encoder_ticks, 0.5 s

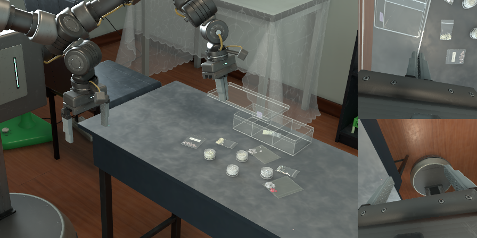R joints 139 -15 -122 90 -41 46 -157, 449 84 109, 0 0 -100, 0 -100 0, 110. L joints -37 133 24 88 -55 26 124, 571 522 98, 27 0 -96, 0 -100 0, 2. Torso joints 455. Camera 1464 -699 857, -58 66 -49, 74 67 3
3628,1874,657,3073,1582,2577,257,110,1632,3563,2323,3044,1424,2349,3461,2,455

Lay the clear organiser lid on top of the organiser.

3628,1874,657,3073,1582,2577,257,110,1458,3688,2344,2774,1489,2465,3431,0,455
